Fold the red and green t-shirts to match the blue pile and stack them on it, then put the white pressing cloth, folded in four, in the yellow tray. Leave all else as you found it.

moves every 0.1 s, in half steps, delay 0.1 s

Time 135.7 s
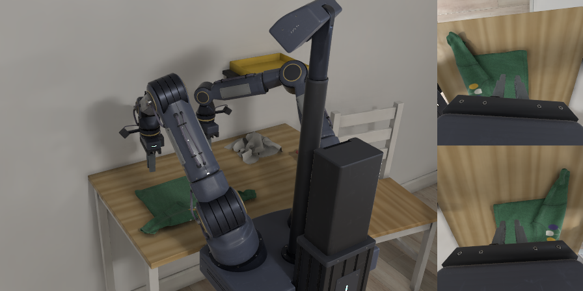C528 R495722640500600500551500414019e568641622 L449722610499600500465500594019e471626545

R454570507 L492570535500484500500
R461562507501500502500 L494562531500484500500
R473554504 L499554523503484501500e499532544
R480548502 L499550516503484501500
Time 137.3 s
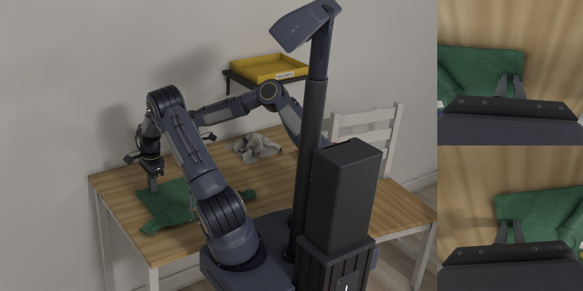C528 R482750642500600500551500414013e552659626 L447750620500600500449500586013e468641563

hold
R502500499
L502500499
R502502499 L502502499
R502502499 L502504499
R502502499
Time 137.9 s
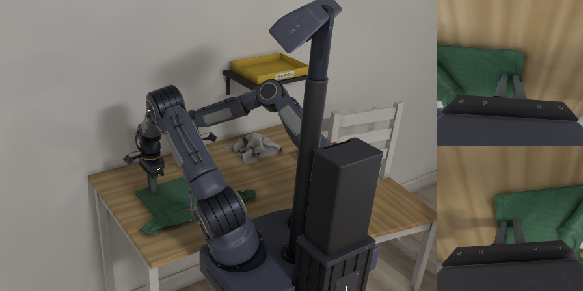C528 R482750642500600500551500414014e552659626 L447750620500600500449500586013e468641564

R502502499 L502502499
R502502499 L502502499
R502502499 L502504499
hold
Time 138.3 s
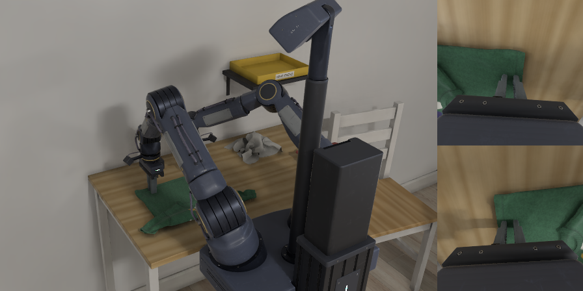C528 R482751642500600500551500414014e552659626 L447751620500600500449500586013e468641564

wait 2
R499502506 L498502504
R495502513 L493502515
R492500520 L489502522
R489502522 L487502524
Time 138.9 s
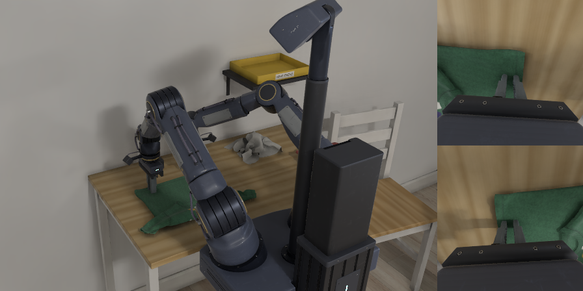C528 R482751644500600500551500414014e551660626 L447751622500600500449500586013e468642565

R489502522 L489502522
R490500521 L489502522
R492500523 L488502525
R489500522 L490502524
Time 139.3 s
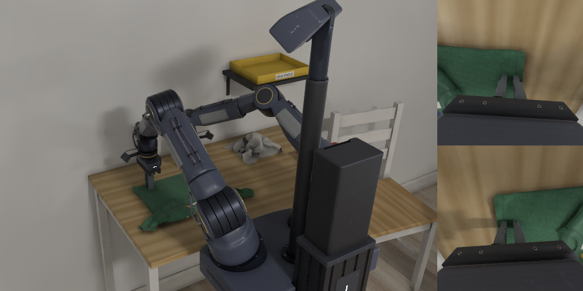C528 R479751648500600500551499414014e549664626 L444751627500600500449500586013e467646567

R489500522 L490502524
R489502522 L489502522
R489502522 L489502522
R490500521 L489502522
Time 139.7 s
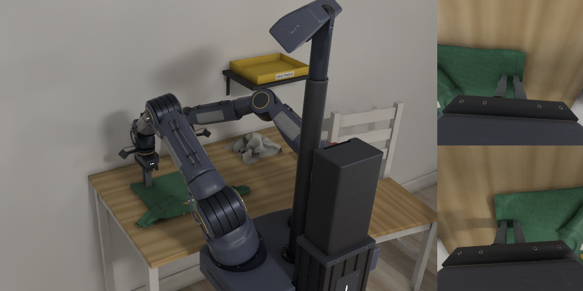C528 R477751653500600500551499414014e546668626 L441751632500600500449500586013e466650570

R490500521 L488502525
R492502523 L490502524
R494502516 L494502516
R497502507 L497502507
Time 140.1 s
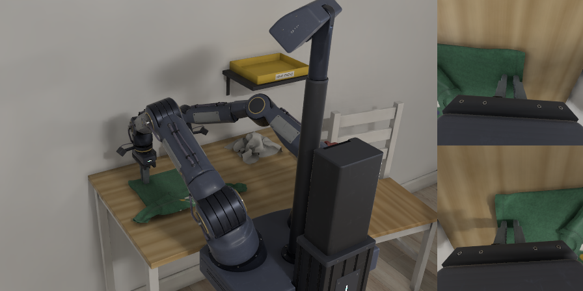C528 R474751658500600500551500414014e543672626 L439751637500600500449500586013e465655573

hold
hold
R503480498501500502503 L502482499502500499503
R505462497501500502506 L504460495502500499506
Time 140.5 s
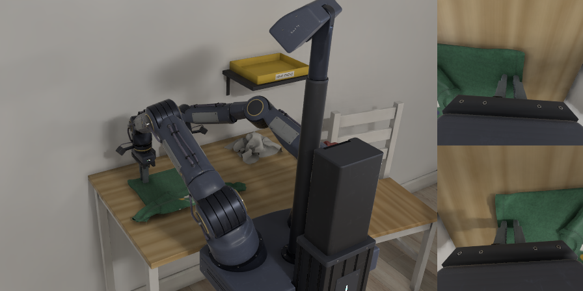C528 R474751659500600500551500414014e542674625 L438751638500600500449500586013e465656574

R508452494 L506452491501500502500
R510458490500502500509 L508456487501498502509
R514464485500514500500 L509464482500488500500
R518468477500526500500 L511468473500476500500
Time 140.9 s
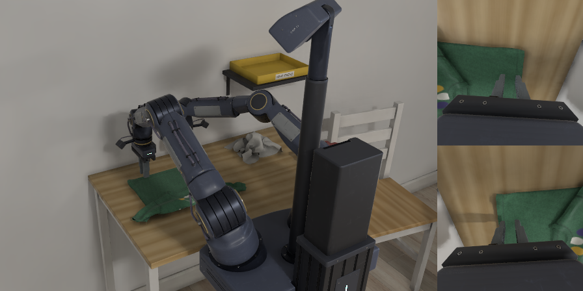C528 R475743658500600500551500414023e545667625 L439743637500600501449499586022e466650570

R529472468500530500500 L517472461500470500500
R535474459500532500505 L522474451500468500505
R542476449500532500500 L527476440500468500500
R547478438500532500500 L531478430500468500503
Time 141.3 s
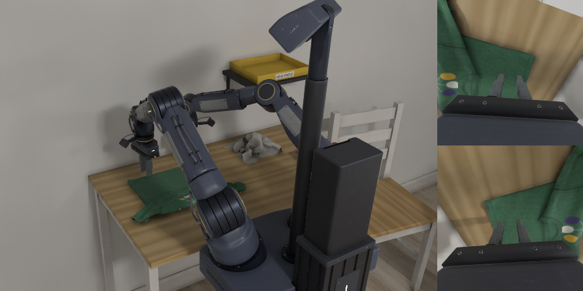C528 R480737652500600500531501405028e551657624 L442737629500600501432499574027e469641564

R553484432500530500500 L536484422499468498500
R554488431500528500500 L536488422499470498500
R537492455499518498500 L524492447500482500500
R513496484499506498503
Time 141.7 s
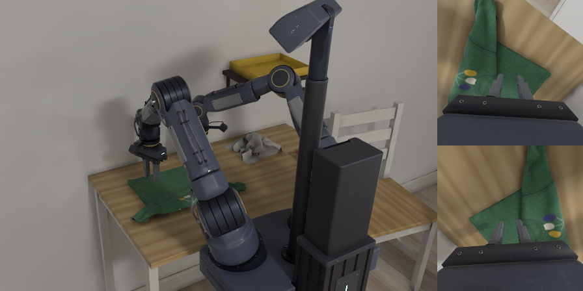C528 R491734638499600501509501400028e561643620 L449734613500600501417499556030e473629553

hold
hold
hold
hold
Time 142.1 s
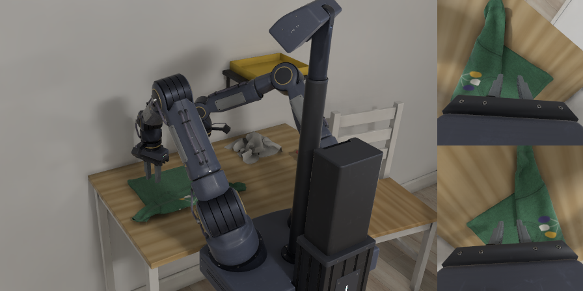C528 R492733636500600501506501400031e562641619 L450733611500600501416499554030e474628551

hold
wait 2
R516516484 L512516479498500501500
R528532471501500502500 L524532461
R528538471503498501500e511498505 L524536461499502503500
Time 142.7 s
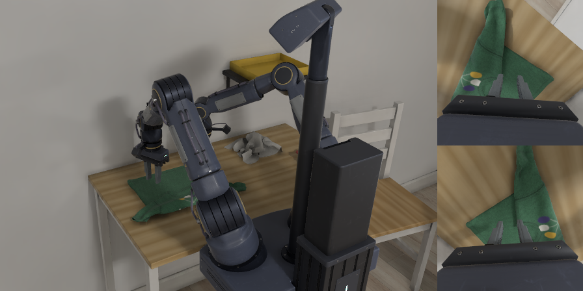C528 R493735635500600501507500400031e562641619 L451735610500600501416499554030e474628551

R521536478 L516536474
R511536488 L508538487
R504536495 L504536495
R501536497 L502534499
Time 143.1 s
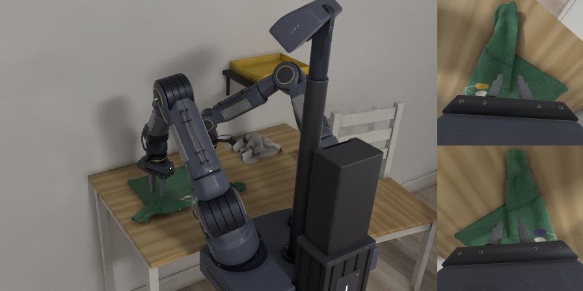C528 R498743630500600502507502400031e563641620 L454743604498600500416498555030e474628552

R502532499 L502532499
R502518499 L502518499
hold
R502498499501500502500
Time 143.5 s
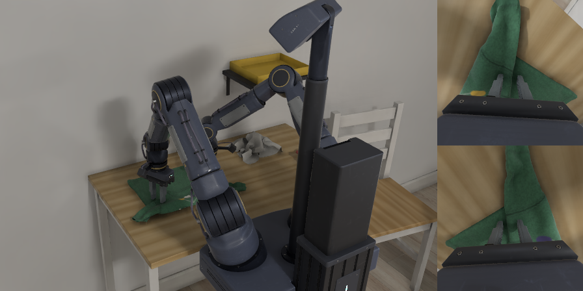C528 R498750630500600502507502400031e560644621 L454749604498600500416499555030e473631556

hold
hold
hold
L502500499
R502502499 L501502497
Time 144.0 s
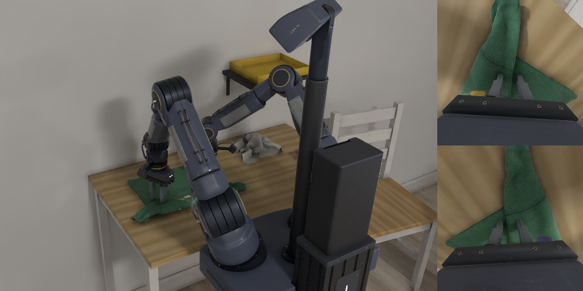C528 R498749630500600502507502400031e561644621 L454749604498600500416499555030e473631556

L501504497
R502504499 L502504499
L502502499
R500504500 L502502499
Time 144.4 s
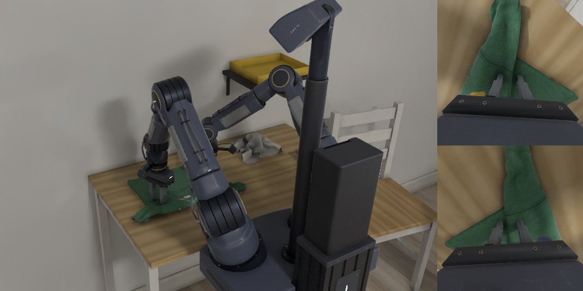C528 R498750630499600502507502400031e560644621 L454750604498600500416499555030e473631556

L502504499
R502502499
R502502499500500500497
R502502499500500500490
R502502499500500500490
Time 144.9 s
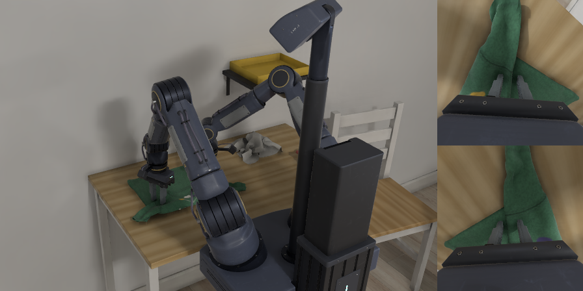C528 R498750630500600502507502400031e560645621 L454751604499600500416499555030e473632556

hold
R502502499500500500509
hold
hold
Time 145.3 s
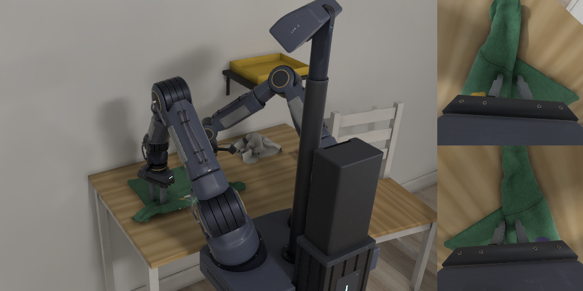C528 R498750630499600501507501400029e560645621 L454751604499600500416499555030e473632556

hold
hold
R502500499507498500500 L502500499506502505500
R502498499513498501495 L502500499508502509494
R502500496510500500500 L503500498506500508500
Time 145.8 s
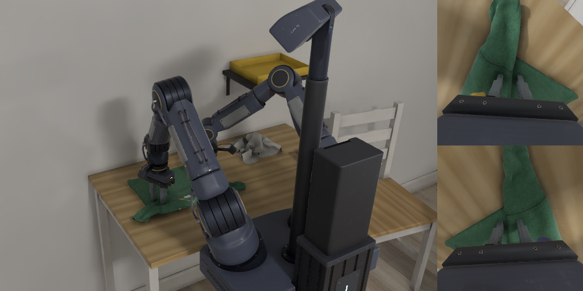C528 R497750630499600504508505400030e560644621 L454750604496600503417496555030e473631556

R502502496506500501491 L502502496503500505491
R502502496504500499500 L503502498
R501502494504500499487 L503502498502500503495
R502502496 L503502498502500503500
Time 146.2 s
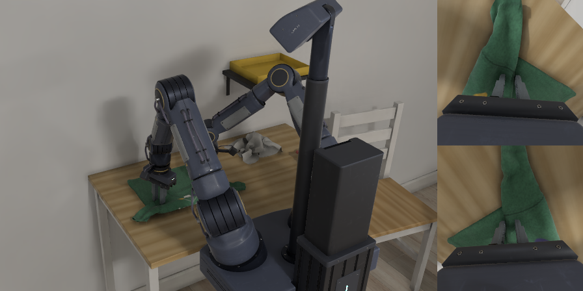C528 R498750629499600509508509401017e559642618 L455750604494600505417492555017e475630555

R502502496503500501496 L502502496502500503496
R503502493 L504502495
R502502492503500501494 L505502494502500503494
R502502489502500499494 L508502494501500502494
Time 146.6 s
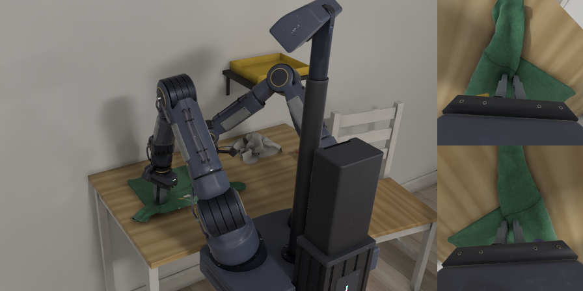C528 R498750629499599510508510401006e558642617 L456750603492600506417490555006e476629555

R502500489 L508500494501500502495
L507502495
hold
hold
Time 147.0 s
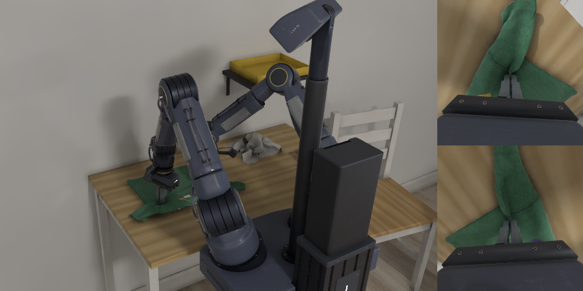C528 R498750627499599511508511401004e558641616 L457750602491599507417489555002e478628555

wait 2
R504492495499498503500 L504492492501502497500
R509484492499496506500 L505482489502504496500
R509478489497494507500 L505476487502504496500
R508476487497494507500 L506474488502506496500
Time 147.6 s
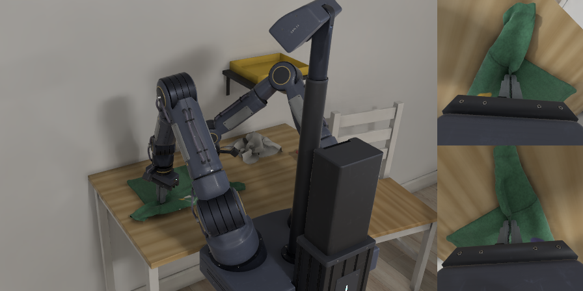C528 R499748626497599510510511401004e560639616 L457748601493599508418490557002e477627552

R510472486501492504500 L508472487503508498500
R510468483503488501500 L509470484503512501500
R511464480504486499500 L510466483502514503500
R511464480506486501500 L514464481503514505500
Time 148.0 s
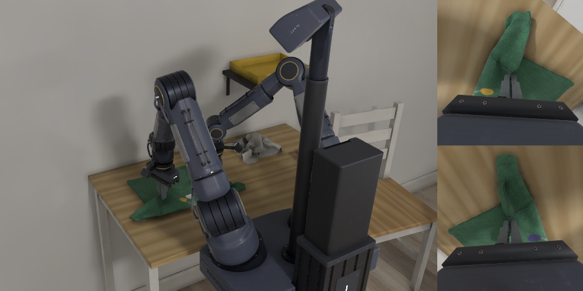C528 R501742623494599510516511402004e565635615 L459742598494599510422489562002e476624545

R512468479506486501500 L514466478503514505500
R514472478504486499500 L513472476503514505500
R516476477504484499500 L515476475503516505500
R518480473506482501500 L516480474502518506500
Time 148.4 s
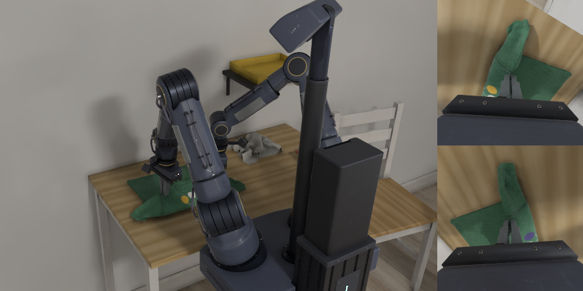C528 R503736619492599513525515404004e569630611 L461736594492599513429485568002e479619536

R518482470507482500500 L518482470502518506500
R517482469507482500500 L520484469503518505500
R519486467507482500500 L519486467505518507500
R520492466507482500500 L520490466503518508500
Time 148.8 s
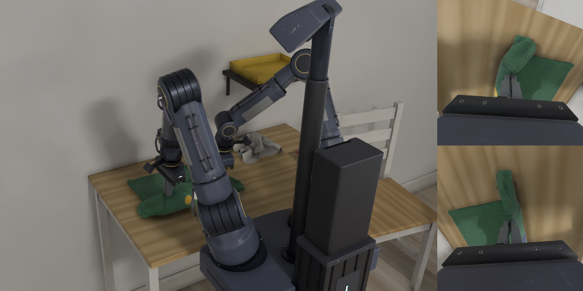C528 R507732612490598517539520410004e573626607 L465732588490598517440480578002e480616527

R520500466507482500500 L520500466502518506500
R522508465507482500500 L520508466502518506500
R522516465507484500500 L521516464503516508500
R522522465507484500500 L522520465505516507500
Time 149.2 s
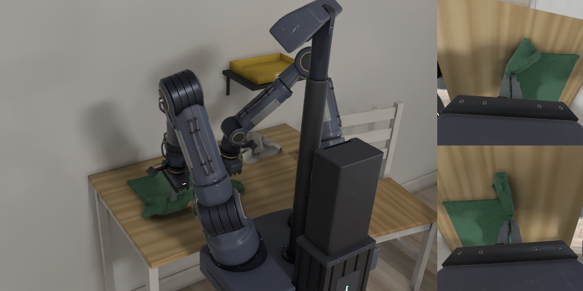C528 R511733605487597521551525418004e576623603 L469733580487597520452476585002e482615520

R520526466507484500500 L520526466505516507500
R520526466506484498500 L519526467503516508500
R518526470506486498500 L518526470503514508500
R518526473507488500500 L518526473502512506500e543494541
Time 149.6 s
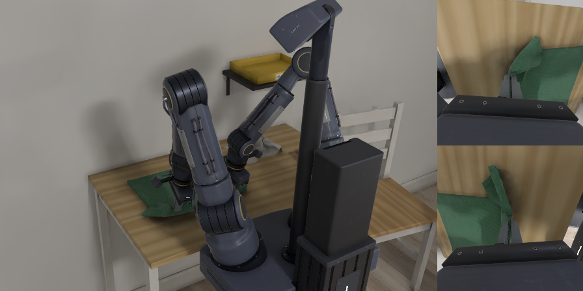C528 R515738598485596525560528426004e572622599 L473738573485596525464471589002e484614520

R516526474507490500500 L516528474501510504500e573496564
R514526478504492499500 L516528477501510504500e618506593
R512528479504490499500 L516528477502510503500e647526614
R514530481504490499500 L514526478503510505500e637546617
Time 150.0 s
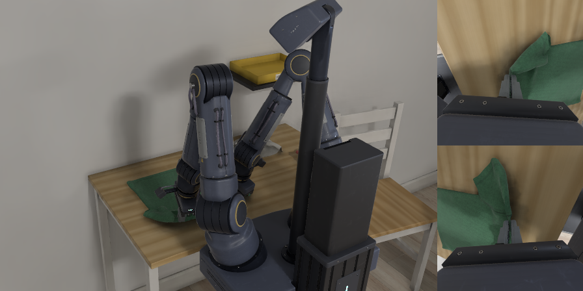C528 R518744593483595527566531431004e566622596 L477745568484595527472470591002e500614534

R510520486504494499500 L504518488505506507500e583542581
R504508492 L499508496502504503500e533522538
Le503504505
hold
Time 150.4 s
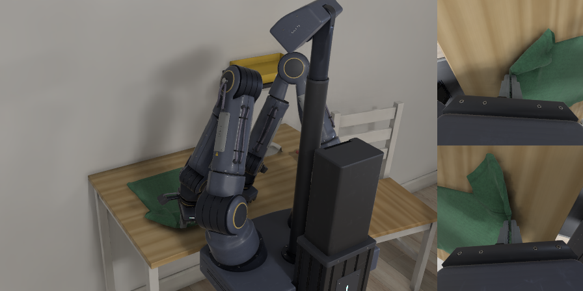C528 R519748591483594529568533435004e561624594 L478748566483594529476468592002e519621551

hold
hold
hold
R502500499496500498500 L502500499496500498510
R500502500492500496506 L502502499491500494508
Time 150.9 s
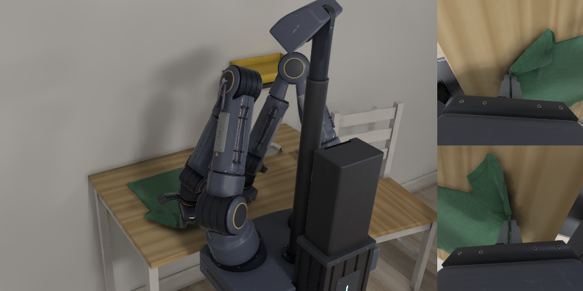C528 R519748591483594529568532435004e561624594 L478748566483594529476468592002e519621551

R499502498489500495500 L503502498487500492500
R501500497488498494512 L501502497489500495514
R502500496488500494500 L499504498492500496500e385488450
R503500498491500494500 L502500499492500496500e364496436
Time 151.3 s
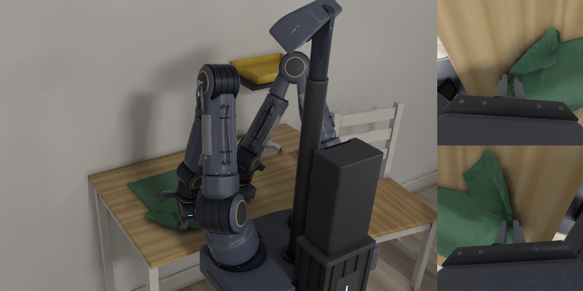C528 R519748591487597521570524433016e563625598 L478749566487597521475476594010e504616543

R503502493490500492500 L498496497489498495500
R505504494487500492500 L502498492485500493500
R508504494484500491500 L505502489483500490500
R512502492483500490500 L508502487483500490500
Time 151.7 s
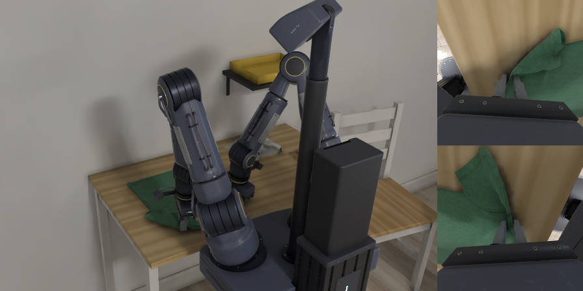C528 R520749590492599513571514431016e564627603 L477749565492599512474486595016e480617531

R516500484485500493500 L511502480487500492500
R521500478489500495500 L511500473491500494500
R523500477492500496500 L510500469491500494500
R522498480492500496504 L509498472491500494504
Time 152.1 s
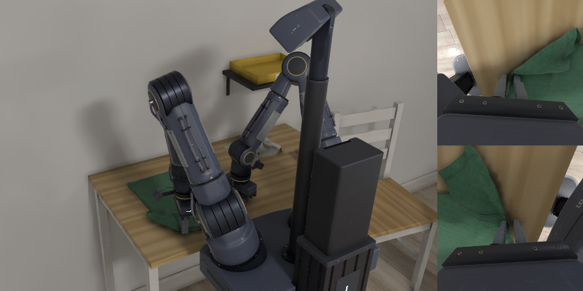C528 R523749587498600503572504430016e567629608 L479749561497600503473496596016e474619528

R514486488495504496500 L505486482
R505472497499510498509 L501472494499500498509
R498458501500512500500 L499458503
R499450506500512500500 L497450507
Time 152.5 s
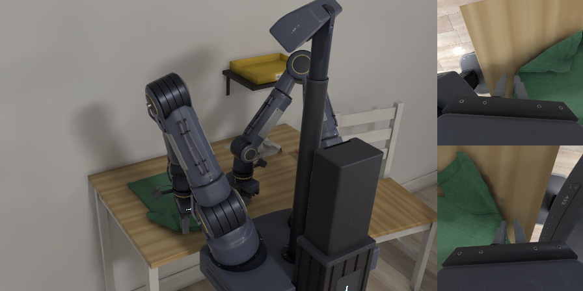C528 R525745585500600501568501427022e570628608 L480745558500600500473500596024e474618522

R497448507500518500500 L496448508500502500500
R495454506500526500500 L494454512500504500500
R493460507500530500500 L485458517500504500500
R493462507500530500500 L480460524500504500500
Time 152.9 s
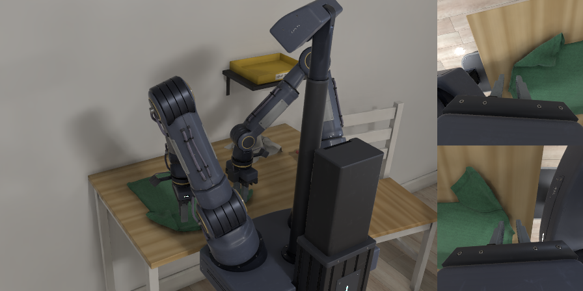C528 R524735586500600500556501417025e578624605 L478735560500600500475500597025e477616511

R490462507500530500503 L474462530500504500503
R487462506500532500500 L470464533
R486464507500532500500 L466464538500504500500
R486466507500530500500 L461466542501504502504
